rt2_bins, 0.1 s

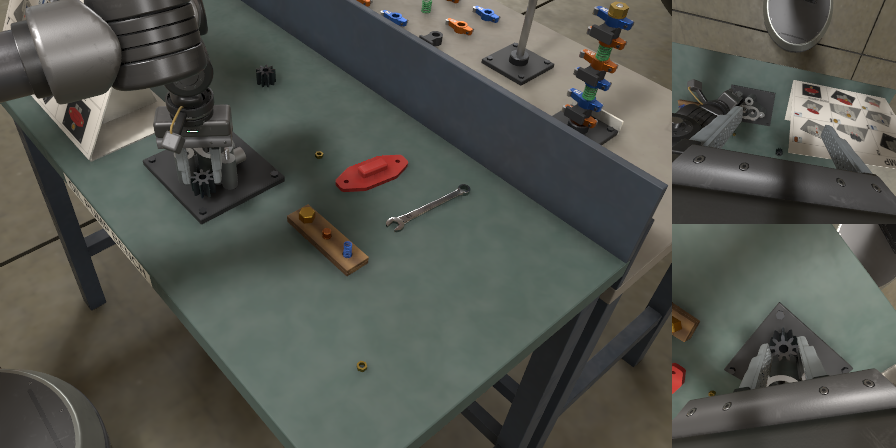R 553 -181 63, 0 0 -100, -83 56 0, 38. L 458 -8 367, 0 0 -100, 0 100 0, 110. Base. Camera 201 -953 803, 44 54 -72, 79 -62 2

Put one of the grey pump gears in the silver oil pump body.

0 129 129 145 128 128 145 190 128 128 128 128 128 128 0 128 128 128
